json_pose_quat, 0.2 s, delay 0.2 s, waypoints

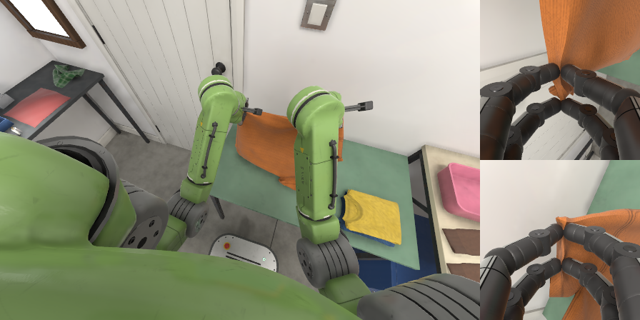R 539 -121 1180, 74 -34 -59, -67 -39 -63, 0, tips 18 -4 148, 18 11 147, -18 8 147, -18 -6 147. L 538 163 1093, 64 0 -77, -77 0 -64, 0, tips 18 8 147, 18 -8 148, -18 -5 147, -18 9 147. Base. Camera 95 20 1565, 47 15 -87, 30 -95 0
{"right": {"position": [0.539, -0.121, 1.180], "rotation": [0.103, -0.706, 0.543, -0.444], "gripper": 0.000, "thumb": [0.018, -0.004, 0.148], "index": [0.018, 0.011, 0.147], "middle": [-0.018, 0.008, 0.147], "ring": [-0.018, -0.006, 0.147]}, "left": {"position": [0.538, 0.163, 1.093], "rotation": [0.240, -0.667, 0.664, -0.239], "gripper": 0.000, "thumb": [0.018, 0.008, 0.147], "index": [0.018, -0.008, 0.148], "middle": [-0.018, -0.005, 0.147], "ring": [-0.018, 0.009, 0.147]}, "base": [0.000, 0.000, 0.000]}

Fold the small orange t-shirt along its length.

{"right": {"position": [0.538, -0.121, 1.220], "rotation": [0.139, -0.696, 0.523, -0.472], "thumb": [0.018, 0.026, 0.127], "index": [0.018, -0.030, 0.119], "middle": [-0.018, -0.032, 0.118], "ring": [-0.018, 0.034, 0.117]}, "left": {"position": [0.537, 0.162, 1.134], "rotation": [0.275, -0.653, 0.650, -0.275], "thumb": [0.018, -0.021, 0.129], "index": [0.018, 0.034, 0.118], "middle": [-0.018, 0.034, 0.118], "ring": [-0.018, -0.030, 0.120]}, "base": [0.000, 0.000, -0.001]}
